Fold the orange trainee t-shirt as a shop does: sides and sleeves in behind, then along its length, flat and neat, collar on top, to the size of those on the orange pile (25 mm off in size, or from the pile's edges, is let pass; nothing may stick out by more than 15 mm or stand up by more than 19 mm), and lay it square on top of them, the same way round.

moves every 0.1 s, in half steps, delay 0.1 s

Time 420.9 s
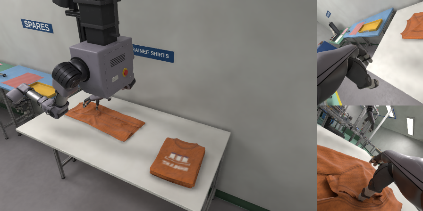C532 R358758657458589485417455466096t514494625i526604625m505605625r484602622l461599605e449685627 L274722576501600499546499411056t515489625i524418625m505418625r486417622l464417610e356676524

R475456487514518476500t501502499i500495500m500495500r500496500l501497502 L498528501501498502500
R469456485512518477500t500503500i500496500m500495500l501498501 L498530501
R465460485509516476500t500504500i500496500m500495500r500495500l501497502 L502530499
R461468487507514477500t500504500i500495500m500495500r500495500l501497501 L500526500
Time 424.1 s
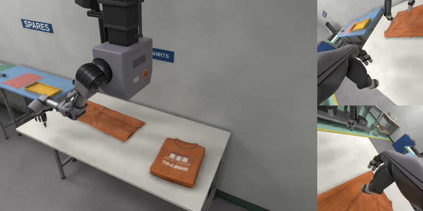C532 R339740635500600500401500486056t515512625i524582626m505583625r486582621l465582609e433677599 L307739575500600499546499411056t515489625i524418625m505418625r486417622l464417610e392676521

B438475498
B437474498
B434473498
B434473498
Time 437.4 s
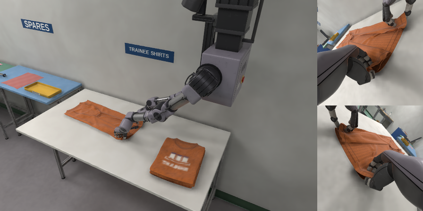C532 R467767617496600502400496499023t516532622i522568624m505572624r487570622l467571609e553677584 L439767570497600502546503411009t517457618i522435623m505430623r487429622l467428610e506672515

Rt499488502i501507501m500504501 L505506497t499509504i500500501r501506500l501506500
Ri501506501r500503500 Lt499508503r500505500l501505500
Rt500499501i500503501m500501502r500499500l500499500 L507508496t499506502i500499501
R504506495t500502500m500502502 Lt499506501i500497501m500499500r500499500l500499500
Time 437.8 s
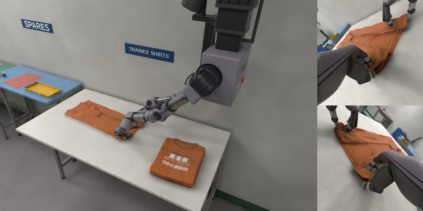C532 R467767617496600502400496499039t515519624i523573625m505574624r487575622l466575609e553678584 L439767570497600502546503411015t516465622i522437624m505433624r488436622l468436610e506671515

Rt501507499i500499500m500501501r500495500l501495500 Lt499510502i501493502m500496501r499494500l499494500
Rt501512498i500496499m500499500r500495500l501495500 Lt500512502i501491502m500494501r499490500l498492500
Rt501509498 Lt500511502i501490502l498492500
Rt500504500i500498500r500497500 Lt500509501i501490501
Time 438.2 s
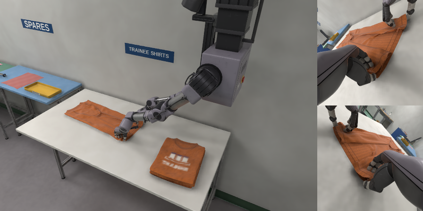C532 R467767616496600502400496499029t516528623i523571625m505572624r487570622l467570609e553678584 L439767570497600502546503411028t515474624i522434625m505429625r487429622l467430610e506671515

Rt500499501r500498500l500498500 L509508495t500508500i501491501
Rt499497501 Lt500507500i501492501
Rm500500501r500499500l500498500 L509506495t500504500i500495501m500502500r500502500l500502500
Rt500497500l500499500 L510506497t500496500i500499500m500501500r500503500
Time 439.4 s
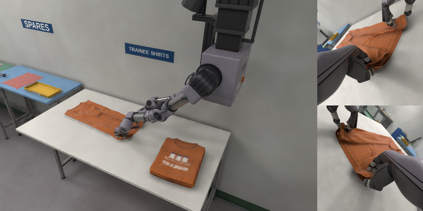C532 R467767616496600502400496499017t516535622i522565625m505569624r488566622l468566609e553677584 L439767570497600502546503411003t517455619i522439623m505436623r488436622l468435610e506671515

Ri500498500r500498500 Lt499507503i500499501m500500501
Rt500501500i500497500m500499500r500498500l500498500 Lt500507502i500497501r500499500l500500499
R507508496t499500500i500498500r500498500 Lt500509502i500495501m500498500r500496500l499496500
Rt500498501m500499501r500498500l500498500 Lt499510502i501494502m500497501r500495500l499494500
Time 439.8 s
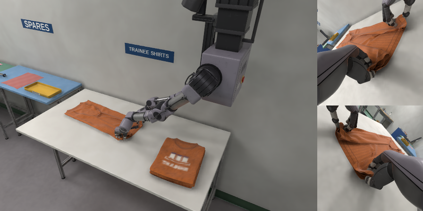C532 R467767616496600502400496499013t516538622i522563625m505568624r488564622l468564609e553677584 L439767570497600502546503411011t516464623i522439624m505436624r488438622l469438609e506671515

Rt499496501i500500501 L507508496r500496500
Rt500496501i500501500m500500501 Lt499506501i501493502
R507508496t500499501i500499500m500500501r500498500l500499500 Lt500501501i500496502m500501501r500501500l500501500
Rt500504499i500498499m500499500 L509508495m500502500
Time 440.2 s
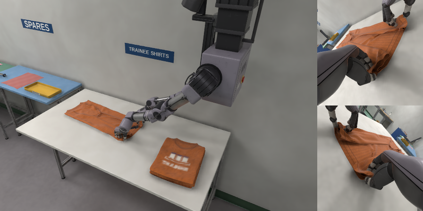C532 R467767616496600502400496499016t515534623i522563625m505567624r488562622l469563609e553677584 L439767570497600502546503411021t515472624i522437624m505434625r487433622l468433610e506671516

Rt500507498i500496499m500498500 Lt500496500i500498501m500501500r500503500l501504500
Rt500505498l500499500 L509508495t501491498i500501500m500502499r501506500l501506500
Rt501504499m500498500 Lt501488497i500503499m500503499r501506500l501506500
Rt501511496i499493498m500497499 L510506497t501487496i500505499m500504499
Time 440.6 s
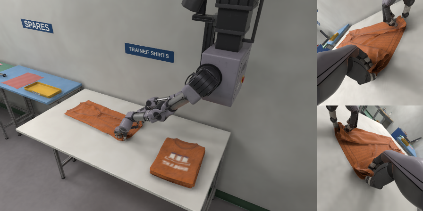C532 R467767616496600502400496499010t515539622i522561624m505565624r488561622l469562609e553677584 L439767570497600502546503411014t515466624i522438625m505436625r488438622l469438610e507672515

R507508496t502518493i499489497m500495499 Lt501488496i499507498m500504499
Rt502519491i499488496m500494499r500499500 Lt502483493i499511497m500506498r500501500l500501500
Rt502517492i499488496l500499500 L505508497t502484493i499510496r500502500l500501500
R507508496t503517492i499487496m500494499r500498500l500498500 Lt502487494i499510497m500505498l500502500
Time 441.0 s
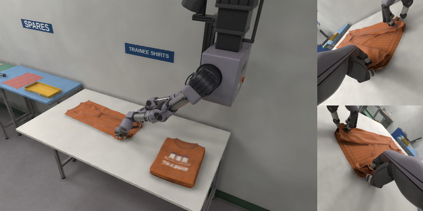C532 R467767616496600502400496499003t516544620i522560624m505563624r488560622l469561609e552677584 L439767570497600502546503411001t516456621i521441624m505440624r488441622l469441610e507672515

Ri499488496 Lt501489496i499508498m500504499r500502500
Rt502515493r500498500l500498500 Lt501492497i499507498m500503499
Rt502517493i499487496m500494499r500498500 Lt501490496i499508498m500504499r500502500l500501500
R509508495t503518491i499486495m500494498 Lt502487495i499509497m500505499l500502500
Rt503519491m500493498l500499500 Lt502484493i499511496m500506498
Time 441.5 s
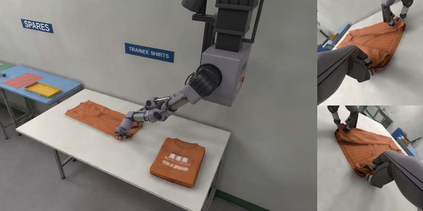C532 R467767616496600502400496499002t515544621i522559625m505562624r488558622l469559609e553677584 L439767571497600502546503411001t516457621i521442624m505440624r488444622l470443610e506671516

R506508494t503520490i499485494r500498500l500498500 L507506496t503480490i499513495m500507497
Lt503479490i499514495m500507497r500501500
Rm500493498
L507508496m500507497
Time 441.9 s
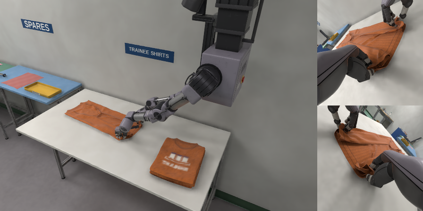C532 R467767616496600502400496499001t515544621i522559625m505561624r488557622l470557609e552677584 L439767571497600502546503411000t515457622i521442625m505441625r489445622l470444610e507672516

Lt503478489m500508497r500501500l500501500
L507506496i499515494
hold
hold
Lr500501500l500501500
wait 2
R507498496498500496500 L505496497
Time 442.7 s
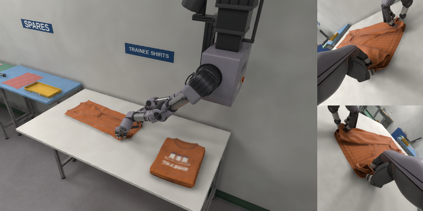C532 R467767616496600502400496499001t515544621i522559625m505561624r488557622l470557609e552677584 L439767570497600502546503411000t515457622i521442625m505442625r489447622l470446610e507672515

R504488498 L505486497
R500476500 L504476498m500508497
R494468501499500498500t503520490 L496466502499500498500
R492462502i499484494 L495462503t503477489
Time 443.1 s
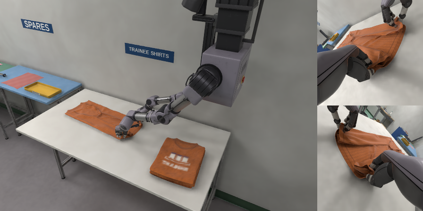C532 R467762616498600501400498499001t515544621i522559625m505561624r488557622l470557609e554679582 L440762570498600501546502411000t515457622i521442625m505442625r489447622l470446610e512676514

R491458505 L495460503i499516494
R493460504500498500500r500499500 L495460503r500501500
R492460502t503521490 L493460504l500501500
R490462503500498500500l500499500 L493462504m500509496
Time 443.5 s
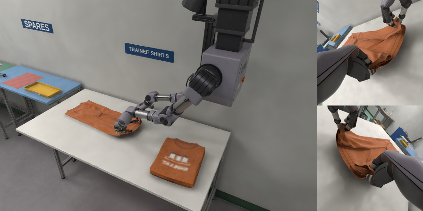C532 R465753616498600501400498498001t515544621i522559625m505561624r488556622l470557609e556680580 L438753571498600501546502411000t515457622i521442625m505442625r489447622l470446610e515678513

R491464505m500493498 L493464504i499517493
R494470506500498500500r500499499 L492470502
R495476503 L494476501t503476488
R498488501499498498500i499483494m500492497 L496488500
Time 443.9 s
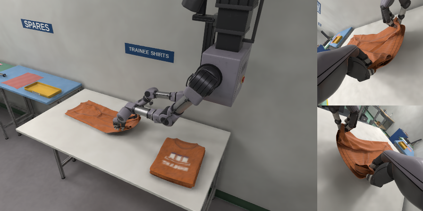C532 R464747617498600501400498497001t515544621i522559625m505560625r488555622l470556609e555680580 L437747571498600501546502411000t515457622i521442625m505442625r489447622l471447609e516678513

Rr500499500
Rt503522490l500499500 L500500500
R500500500t503522489i499483493
Rt503523489r500499500
Ri499482493m500492497l500499500
hold
Rr500499500
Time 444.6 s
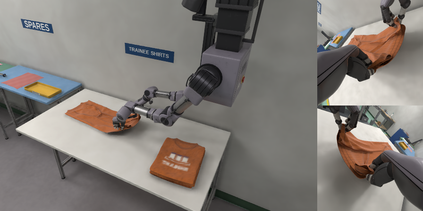C532 R463746617499600501400499496000t515544622i522559626m505560625r489554622l470555609e555679580 L437746571498600501546502411000t515457622i521442625m505442625r489447622l471447609e516678513

Rm500491496
hold
Rr500499500
R501494502 L497494499500498500500
R499484503 L496484500500496500500
R497474506501502502500 L496474500500496500500
R495468507 L495468498500496500500
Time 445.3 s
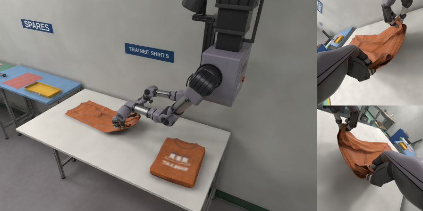C532 R463743618498600501400498497000t515544622i522559626m505560625r489554622l470555609e555680580 L436743571498600501548502412000t515457622i521442625m505442625r489447622l471447609e517678514

R497464506500502500500 L493464499500494500500
R496460505 L491462500500494500500
R495456507500502500500 L491456500500494500500
R495452507 L493452499500494500500
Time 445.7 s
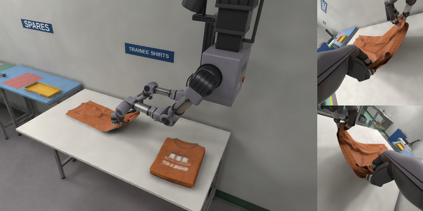C532 R462734619498600501400498498000t515544622i522559626m505560625r489554622l470555609e555679579 L434734571498600501552502414000t515457622i521442625m505442625r489447622l471447609e518678514

R494452506500504500500 L493454499498496501500
R493452504 L493454499499496498500
R493450504500504500500 L493450499499496498500
R494452506500504500500 L494450501500496500500
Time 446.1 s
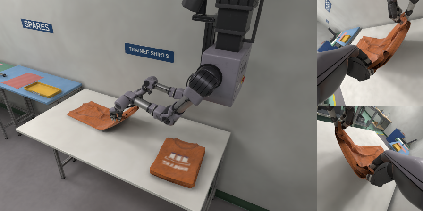C532 R461724620498600501400498501000t515544622i522559626m505560625r489554622l470555609e553678578 L433724571498600501555502416000t515457622i521442625m505442625r489447622l471447609e518678516

R496454505500504500500 L496452500500496500500
R496456505 L496454500500496500500
R495456503501504497500 L496456500500496500500
R495460503 L497462499
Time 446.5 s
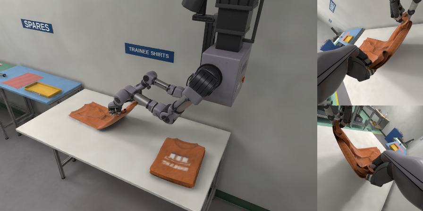C532 R460714621498600502400498504000t515544622i521559626m505560625r489554622l470555609e551677578 L432714571498600501557502418000t515457622i521442625m505442625r489447622l471447609e517676517

R496468502500502500500 L497468499500498500500
R498472501 L498472501
R498480501500502500500 L498480501
L500492500
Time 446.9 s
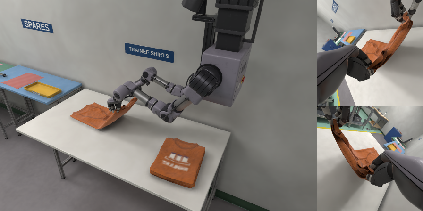C532 R459708622498600502400498505000t515544622i521559626m505560625r489554622l470555609e549676578 L432708571498600501558502419000t515457622i521442625m505442625r489447622l471447609e517675519

R500498500
hold
hold
hold
hold
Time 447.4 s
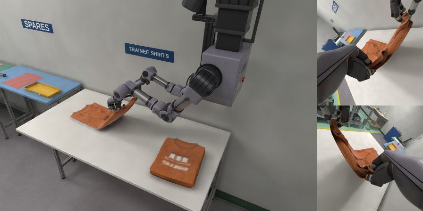C532 R459708621498600501400498505000t515544622i521559626m505560625r489554622l470555609e549675578 L432708571498600501558502418000t515457622i521442625m505442625r489447622l471447609e517675519

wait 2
B497500500
B490500501
B480500502
B470501502
B460501503
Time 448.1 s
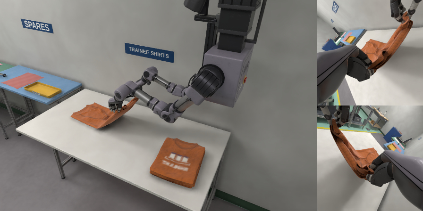C532 R464708619498600502400498505000t515544622i521559626m505560625r489554622l470555609e556675574 L436708568498600501558502419000t515457622i521442625m505442625r489447622l471447609e523675515

B452501504
B446500504
B439500504
L504502498 B436501505
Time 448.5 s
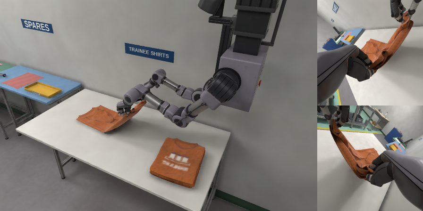C532 R481708607498600501400498504000t515544622i521559626m505560625r489554622l470555609e575675562 L455708556498600501559502419000t515457622i521442625m505442625r489447622l471447609e544675503

B433501505
B433501505
B432501505
B432501506
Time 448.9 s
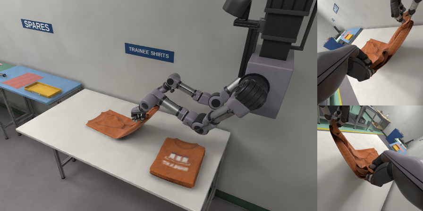C532 R506708591498600502400498503000t515544622i521559626m505560625r489554622l470555609e601675547 L480708540498600501560502420000t515457622i521442625m505442625r489447622l471447609e570675487

B437500505
B440500505
B444501504
B451501504
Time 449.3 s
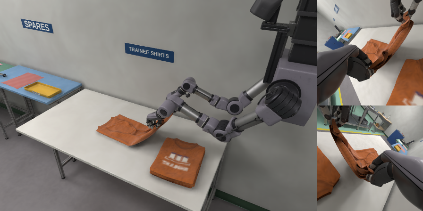C532 R529708576498600502400498501000t515544622i521559626m505560625r489554622l470555609e623675535 L503708525498600501562502421000t515457622i521442625m505442625r489447622l471447609e593675474

B459501503
B468500503
B478500502
B487500501
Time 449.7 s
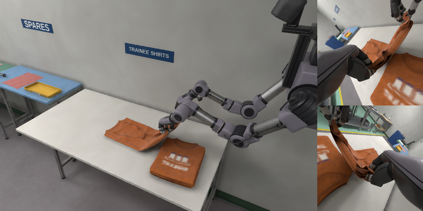C532 R543708567498600501400498500000t515544622i521559626m505560625r489554622l470555609e636675528 L518708515498600501562502422000t515457622i521442625m505442625r489447622l471447609e606675467

hold
hold
hold
hold
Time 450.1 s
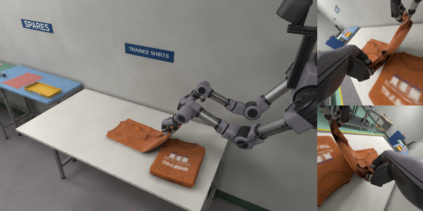C532 R544708566498600501400498500000t515544622i521559626m505560625r489554622l470555609e637675528 L519708515498600501562502422000t515457622i521442625m505442625r489447622l471447609e607675467

hold
hold
hold
hold
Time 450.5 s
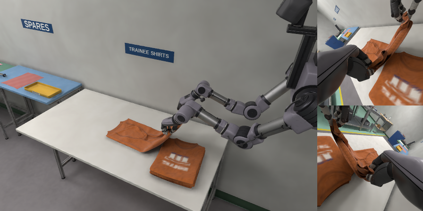C532 R544708566498600501400498500000t515544622i521559626m505560625r489554622l470555609e637675527 L520708514498600501562502422000t515457622i521442625m505442625r489447622l471447609e607675467

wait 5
B503500499
B512502497
B525505495
B539507492
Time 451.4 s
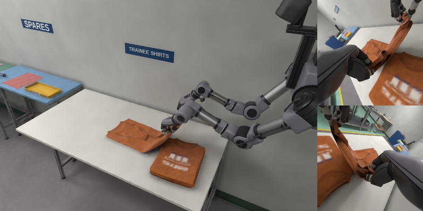C532 R543708568498600501400498501000t515544622i521559626m505560625r489553622l470555609e632676529 L518708516498600501562502421000t515457622i521442625m505442625r489448622l471447609e603675468

B550509489
B557510487
B559511487
B559510487
